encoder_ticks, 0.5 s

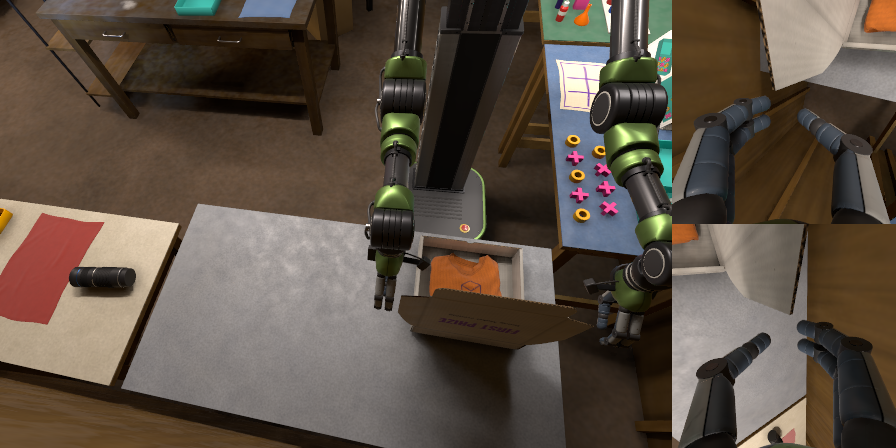R joints -1 53 49 0 -109 3, 808 -216 1101, 53 -2 -85, 85 -3 53, 29, tips 0 -24 146, 12 22 147, -12 22 147. L joints 2 57 41 -1 -105 -4, 822 247 1101, 53 -2 -85, -85 3 -53, 29, tips 0 24 145, 12 -23 147, -12 -22 147. Torso joints 757. Base. Camera 1068 -212 1943, -45 -15 -88, -15 98 -9
2041,2647,2600,2052,809,2076,29,0,-24,146,12,22,147,-12,22,147,2075,2693,2510,2042,853,2000,29,0,24,145,12,-23,147,-12,-22,147,757,0,0,2048

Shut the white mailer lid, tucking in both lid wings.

2031,2640,2610,2054,806,2088,29,0,-24,146,12,22,147,-12,22,147,2065,2683,2527,2043,846,2010,29,0,23,145,12,-22,147,-12,-22,147,757,0,0,2048
